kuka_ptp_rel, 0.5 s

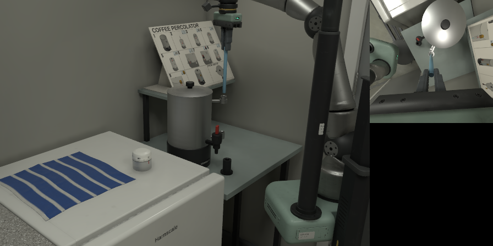R joints -25 14 18 64 -5 103 110, 404 292 459, 1 0 -100, 92 38 0, 12. Torso joints 395. Base. Camera -1017 660 686, 93 -14 -34, -15 -99 1

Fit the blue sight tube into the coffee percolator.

PTP_REL {A1 0.72, A2 -1.00, A3 -0.22, A4 5.08, A5 0.98, A6 -4.27, A7 -0.41}
GRIP(0.1)
